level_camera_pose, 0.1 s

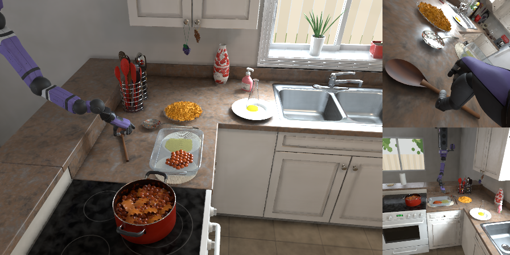R -365 995 1421, -1 100 0, 97 1 25, 21, tips 17 20 106, 17 75 106, 6 36 87, -9 31 78, -18 32 71. Base. Camera 1032, 0 55 83, 100 0 0
R409749605499600500597501525021t500500500i500500500m500500500r500500500l500500500 B500500500

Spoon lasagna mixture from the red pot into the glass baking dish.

R408750605499600500597500526015t500506498i500494497m500500498r500499498l501500499
